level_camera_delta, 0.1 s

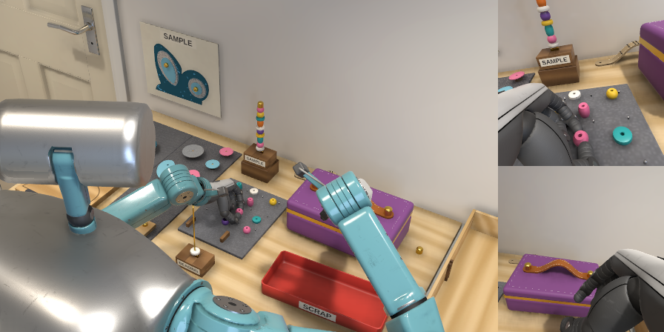R 158 805 903, -31 87 39, 78 0 63, 13, tips 15 27 124, 16 67 126, 6 44 74. L -24 1022 1130, 49 86 -11, -21 0 -98, 5, tips 18 -32 106, 18 -61 107, 6 -43 69. Base. Camera 1026, 0 61 79, 100 0 0

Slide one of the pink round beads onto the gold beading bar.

R500500500500500500501t500500500i500500500m500500500 L500500500500500500497t500499499i500502499m500500499 B500500500
